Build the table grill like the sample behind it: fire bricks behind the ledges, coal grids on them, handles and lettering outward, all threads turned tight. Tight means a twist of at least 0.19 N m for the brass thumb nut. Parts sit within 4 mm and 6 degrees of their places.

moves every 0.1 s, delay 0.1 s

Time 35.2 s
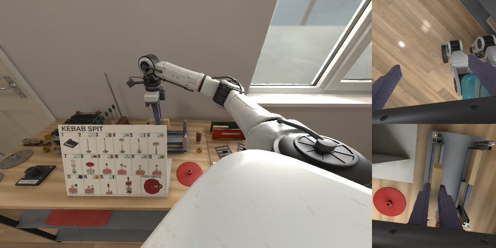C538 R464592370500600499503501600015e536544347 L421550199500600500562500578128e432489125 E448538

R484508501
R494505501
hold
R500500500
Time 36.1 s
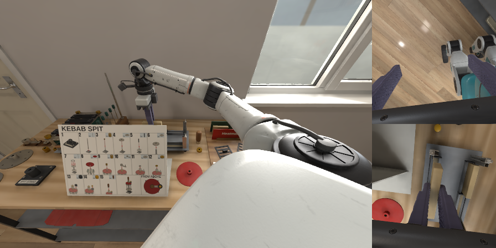C538 R457597370500600501502499600015e527545346 L421550199500600500562500578128e432489125 E448538

R499527499
R499532500
R500532500
R501525500
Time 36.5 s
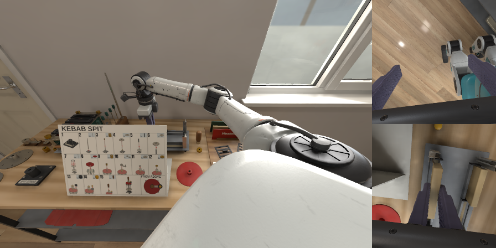C538 R457609370501600501502499600015e528549346 L421550199500600500562500578128e432489125 E448538

R500516500
R500507500
R500502500
hold
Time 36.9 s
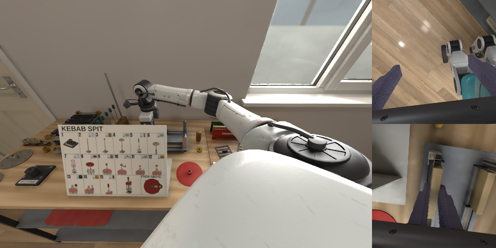C538 R457615370500600501502499600015e528553345 L421550199500600500562500578128e432489125 E448538

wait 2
R500501499
R500503499
R500504499501500500500
R500505500
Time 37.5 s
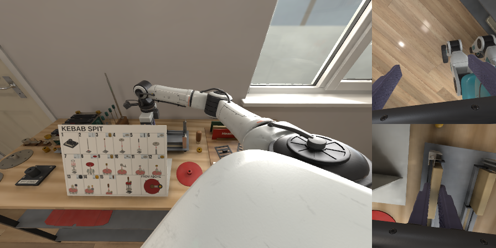C538 R457616370500600501502499600015e528553345 L421550199500600500562500578128e432489125 E448538

R500505500
R500505500
R500505500
R500505500
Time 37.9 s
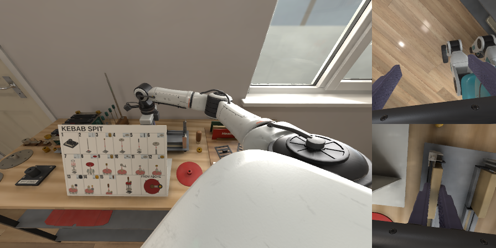C538 R457618370500600502502498600015e528554345 L421550199500600500562500578128e432489125 E448538

R500505500
R500505500
R500505500
R500505500
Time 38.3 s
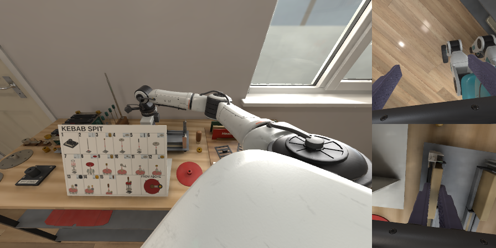C538 R457621370500600502502498600015e528555345 L421550199500600500562500578128e432489125 E448538

R500505500
R500504500
hold
hold
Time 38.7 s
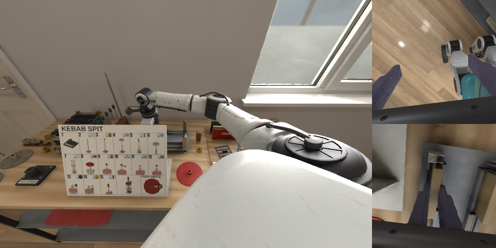C538 R457623370500600502502498600015e528556344 L421550199500600500562500578128e432489125 E448538

hold
R500500500500500501510
hold
hold
hold
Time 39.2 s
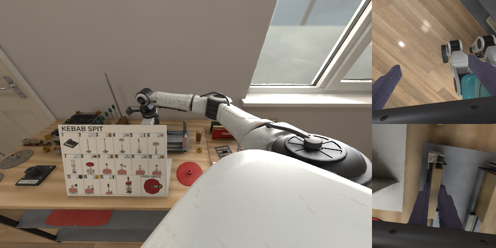C538 R457623370500600502502498600017e529556345 L421550199500600500562500578128e432489125 E448538

hold
hold
R500497500
R500492500
R500481500499500500500
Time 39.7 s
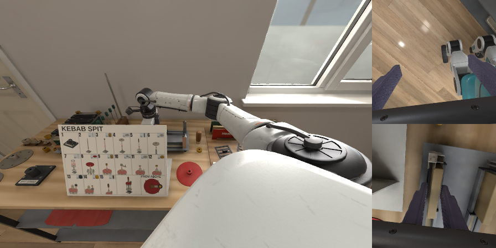C538 R457623370500600502502498600025e529556345 L421550199500600500562500578128e432489125 E448538

R500468500
R503460499499500500500
R509458499
R522468500499500500505
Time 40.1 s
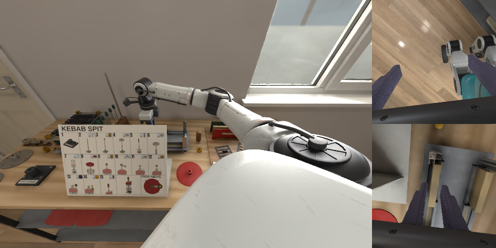C538 R458608369499600501502499600025e530549346 L421550199500600500562500578128e432489125 E448538

R537484499
R548496499
R553501498
R554502498
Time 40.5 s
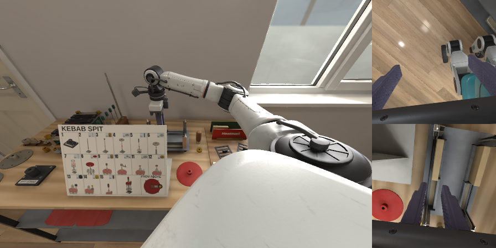C538 R475602369499600501502499600030e550547346 L421550199500600500562500578128e432489125 E448538

R554503499
R554503499
R555502499
R555502498
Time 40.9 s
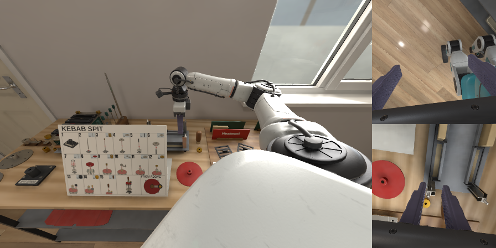C538 R496603368499600501502499600030e567545342 L421550199500600500562500578128e432489125 E448538

R554502498
R554503499
R554503499
R554502498
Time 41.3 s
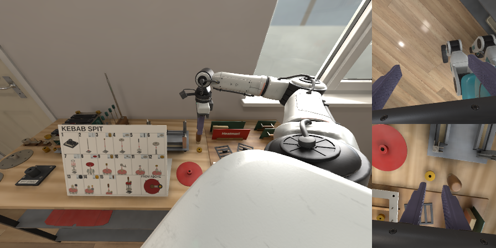C538 R523604367499600500502500600030e591534328 L421550199500600500562500578128e432489125 E448538

R554502498e529482469
R554502499e526485468
R554502499e523487468
R555502499
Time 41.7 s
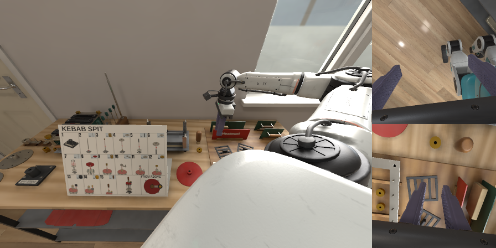C538 R544605367499600500502500600030e601528317 L421550199500600500562500578128e432489125 E448538

R554502499
R554503499
R555502499
R555502499e510498477
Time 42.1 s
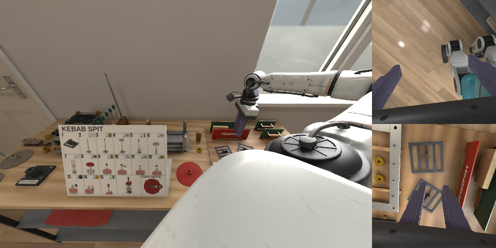C538 R571606366499600500502500600030e609522301 L421551199500600500562500578128e432490125 E448538

R554502499e508501481
R554502499e506500484
R554502499e505501487
R554502499e504503490
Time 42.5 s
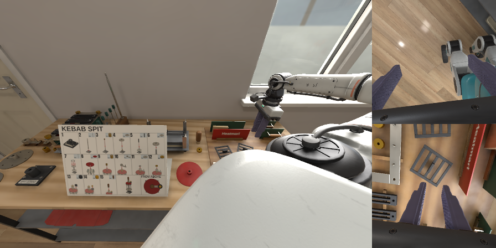C538 R596607365499600500502500600030e613522293 L421550199500600500562500578128e432489125 E448538

R554502499500499499500e503504493
R554502498e502504496
R554502498e502508500
R554502499
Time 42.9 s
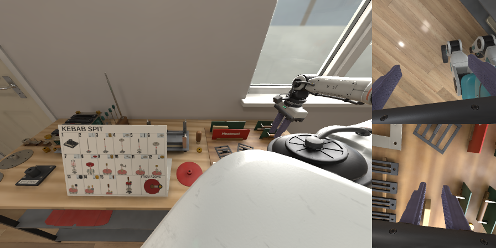C538 R616608364499600500502500600030e613524291 L421551199500600500562500578128e432490125 E448538

R553503499
R546503499
R533501500
R519500501
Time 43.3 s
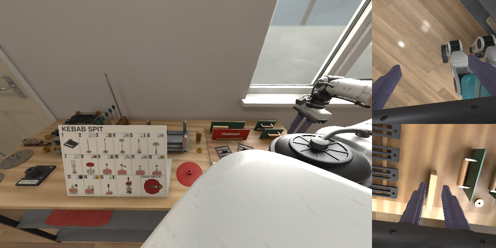C538 R639609363499600500502500600030e613529294 L421551199500600500562500578128e432490125 E448538

R508500500
hold
hold
R501503500
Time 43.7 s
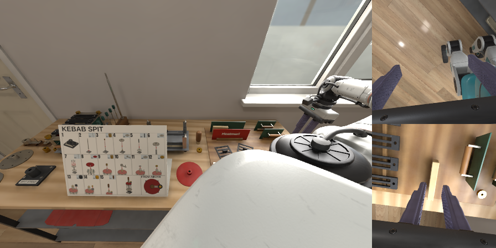C538 R644609363499600500501500600030e613530296 L421551199500600500562500578128e432490125 E448538

R501507499
R501516499500500499500
R501524499
R501528500
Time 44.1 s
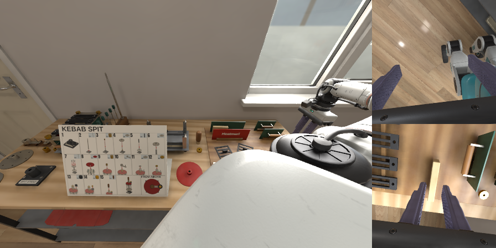C538 R645613363500600500502500600030e613531296 L421551199500600500562500578128e432490125 E448538

R501527500
R500523500
R500518500
R500511500
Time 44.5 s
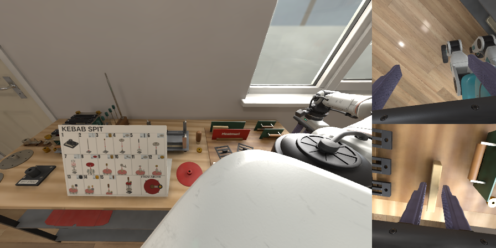C538 R645624363500600500502500600030e612536298 L421551199500600500562500578128e432490125 E448538

R500505500
R500502499
hold
R500500500
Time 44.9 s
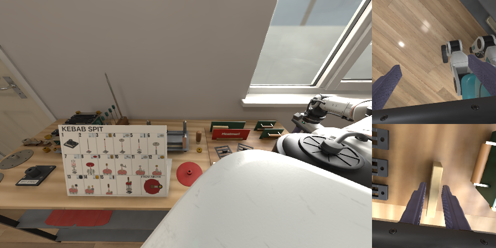C538 R645628363500600500501500600030e612538299 L421551199500600500562500578128e432490125 E448538

R500500500500500500470
hold
hold
hold
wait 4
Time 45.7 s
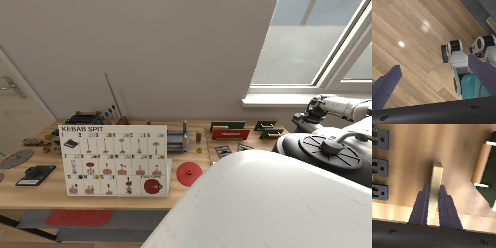C538 R645628362500600500501500600016e612538298 L421551199500600500562500578128e432490125 E448538

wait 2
R500495500
R500488500e501496496
R500474500e501489493
R499460500e502484492
